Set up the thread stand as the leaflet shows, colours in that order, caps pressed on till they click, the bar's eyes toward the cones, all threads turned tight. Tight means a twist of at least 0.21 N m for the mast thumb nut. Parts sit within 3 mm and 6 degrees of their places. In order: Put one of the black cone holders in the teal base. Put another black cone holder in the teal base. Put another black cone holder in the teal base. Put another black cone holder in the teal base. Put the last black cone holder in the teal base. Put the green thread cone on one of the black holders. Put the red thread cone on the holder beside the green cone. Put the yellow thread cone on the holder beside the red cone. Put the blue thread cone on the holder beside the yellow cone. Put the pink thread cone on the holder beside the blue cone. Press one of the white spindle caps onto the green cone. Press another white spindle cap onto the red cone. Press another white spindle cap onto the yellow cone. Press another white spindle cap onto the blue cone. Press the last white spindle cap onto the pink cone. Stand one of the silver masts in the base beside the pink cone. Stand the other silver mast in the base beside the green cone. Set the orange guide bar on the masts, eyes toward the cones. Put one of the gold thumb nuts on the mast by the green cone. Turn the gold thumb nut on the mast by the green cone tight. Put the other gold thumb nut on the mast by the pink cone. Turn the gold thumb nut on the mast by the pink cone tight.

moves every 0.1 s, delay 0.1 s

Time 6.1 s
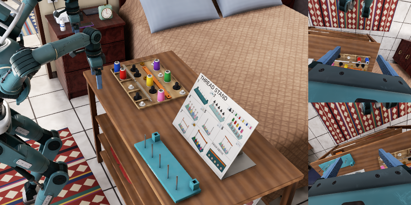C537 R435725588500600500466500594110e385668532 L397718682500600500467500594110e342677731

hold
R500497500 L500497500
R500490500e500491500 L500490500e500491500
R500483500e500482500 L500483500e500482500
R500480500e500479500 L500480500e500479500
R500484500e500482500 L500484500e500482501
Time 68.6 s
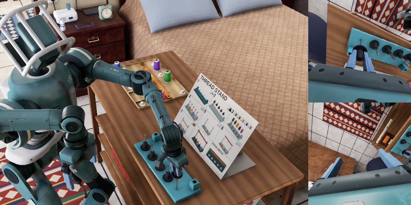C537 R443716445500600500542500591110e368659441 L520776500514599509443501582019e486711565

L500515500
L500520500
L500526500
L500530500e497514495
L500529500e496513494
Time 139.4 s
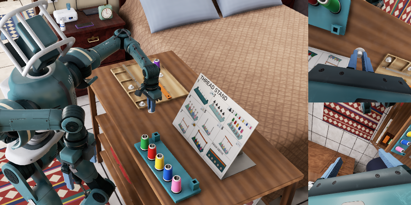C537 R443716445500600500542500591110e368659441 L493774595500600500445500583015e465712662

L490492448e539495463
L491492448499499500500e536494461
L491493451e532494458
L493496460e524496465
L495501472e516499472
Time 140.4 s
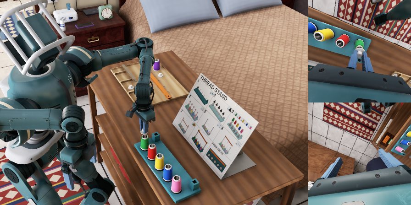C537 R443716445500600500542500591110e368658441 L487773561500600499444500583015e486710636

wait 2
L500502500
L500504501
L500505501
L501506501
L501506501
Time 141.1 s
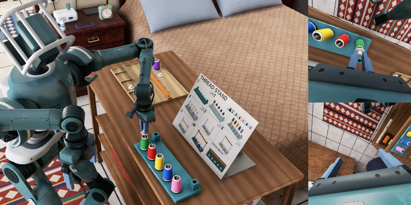C537 R443716445500600500542500591110e368658441 L487775561500600500444500583015e486711637

L501505500500500499500
L500505500
L499506500
L500506500
L500505500
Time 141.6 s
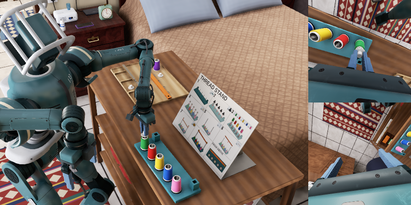C537 R443716445500600500542500591110e368658441 L487778562501600499444501583015e486712637

L500506500
L500506500
L500506500
L499506500
L499509501
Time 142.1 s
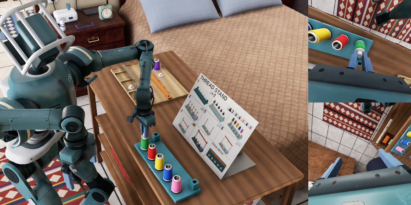C537 R443716445500600500542500591110e368658441 L487780561501600499444501583015e486713636

L499511501
L500514501
L500500500
hold
hold
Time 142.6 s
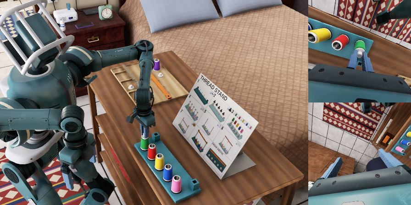C537 R444717445500600500542500591110e368658441 L487781561501600500444501583015e486714636

hold
hold
hold
L499499501500500500513
hold
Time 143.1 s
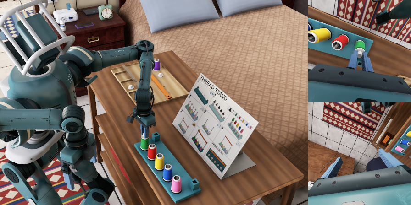C537 R443716445500600500542500591110e368658441 L487780562501600499444501583020e486714636

hold
hold
L500496500
L500487501
L501480506
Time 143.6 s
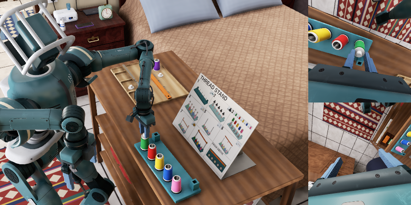C537 R443716445500600500542500591110e368658441 L487778562501600499444501583028e486713637

L501477515
L501483528
L502493541501500501500
L503502549
L503506552
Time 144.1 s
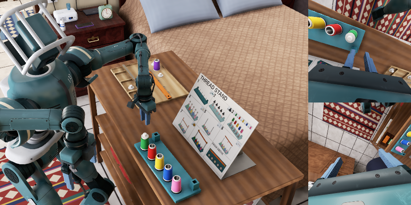C537 R443716445500600500542500591110e368658441 L488771579500600500444500583028e474711653

L502506553
L502506553500501500500
L502506553
L500506554
L497506554501500500500e452501520
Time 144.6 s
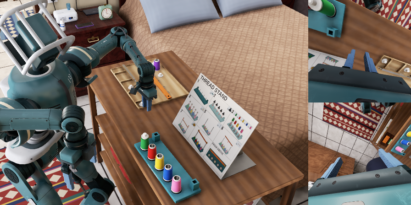C537 R443716445500600500542500591110e368658441 L489775612501600499445501583028e448712672

Re500502500 L495507553e453503516
L493507552501501501500e453503512
L491506552
L488506552
L486506552
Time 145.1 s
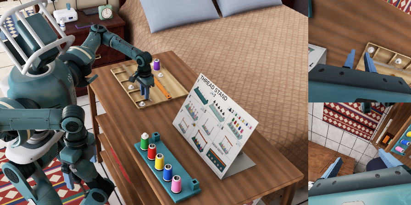C537 R443716445500600500542500591110e368658441 L485778638500600500445500584028e422712678

L484506551500501500500e461500499
L483506550e462501498
L481506549e467499496
L479506549501501501500e471497496
L479506549e475499494
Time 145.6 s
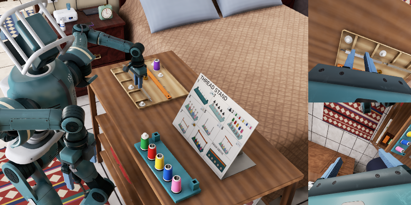C537 R443716445500600500542500591110e368658441 L475782666500600500447500585028e402712677

L480506549
L481506544
L484506536
L489506526
L494508514
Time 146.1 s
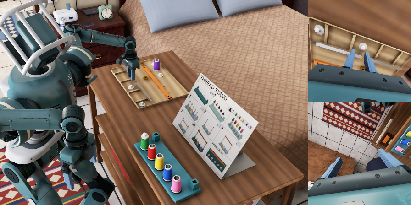C537 R443716445500600500542500591110e368658441 L465785688500600500447500585028e394711675

L498508505
hold
hold
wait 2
L500500500
hold
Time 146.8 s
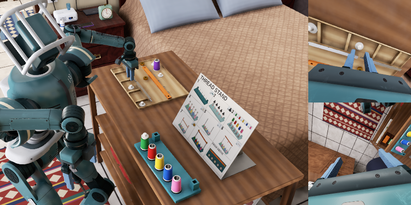C537 R443716445500600500542500591110e368658441 L465787689500600500447500585028e394712675

hold
L500509500500501500500e501506500
L500519500
L501526500
L501529501500500499500
L500524500
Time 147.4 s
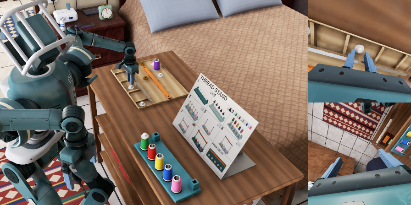C537 R443716445500600500542500591110e368659441 L465798689500600500448500585028e396715676

L500516500
L500508500
hold
hold
L500499500500500500472
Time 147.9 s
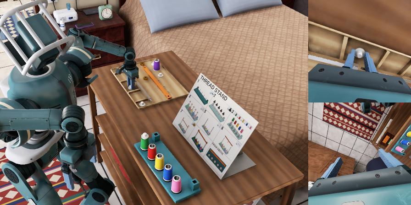C537 R443716445500600500542500591110e368659441 L465802689500600500448500585028e397717676

hold
hold
hold
hold
hold
L500492500
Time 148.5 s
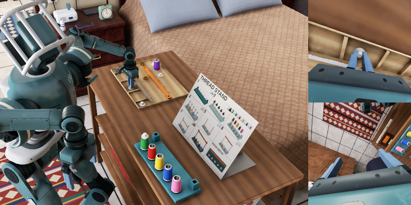C537 R443716445500600500542500591110e368659441 L465802689500600500448500585015e397716676

L501483498e495496499
L503474492e495494499
L507469485e495492499
L513473472500501500500e502492501
L517482461500502500500e512495503
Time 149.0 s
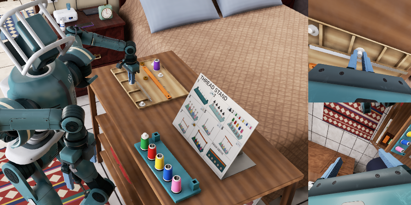C537 R443716445500600500542500591110e368658441 L469788679501600501448500586015e396713676

L520489456e517498505
L521492454499501500500e523500505
L521493452499502500500e528503504
L521493452500502500500e532503504
L521494451e536503503
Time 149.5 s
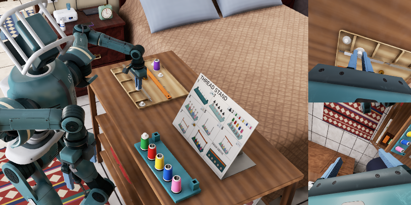C537 R443716445500600500542500591110e368658441 L480784656500600501451500587015e409713678

L519494451500501500500
L518493451499502500500
L517494451499502500500
L516494450
L513493449500502500500
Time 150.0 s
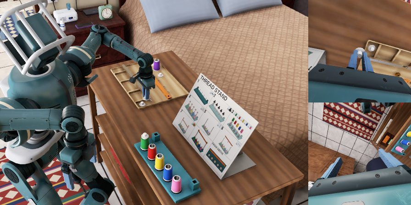C537 R443716445500600500542500591110e368658441 L489780629500600501453499588015e433713677

L511493449
L510493449499501500500
L509493449499502500500
L507493448
L505494448500501500500
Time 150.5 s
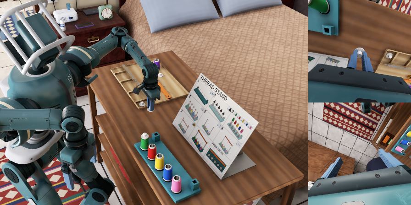C537 R443716445500600500542500591110e368658441 L494776600499600501456499590015e459712666

Re499500500 L503494448500502500500e542494466
L502493448
L501492448499501500500
L501493448499502500500
L501494448
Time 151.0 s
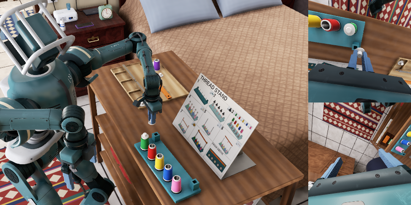C537 R443716445500600500542500591110e368658441 L495772568499600501459499591015e481709644

L500494449500501500500e526494453
L500494452500502500500e521493454
L500497461e514497464
L500502472499501500500e508500476
L500507485
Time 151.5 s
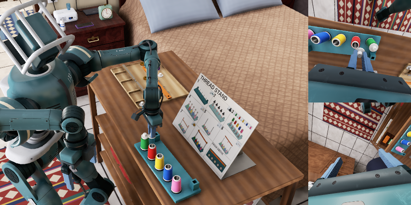C537 R443716445500600500542500591110e368659441 L495771548499600501461499592015e491707623

L500510494
L500508498
hold
hold
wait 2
L501502501
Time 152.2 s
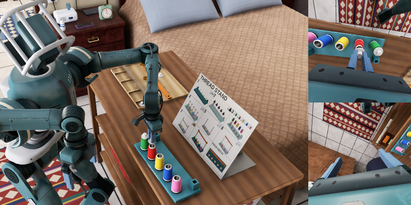C537 R443716445500600500542500591110e368659441 L495773546499600501461499592015e492709621

L501504500
L500505500
L500505500500500499500
L500505500
L500506500
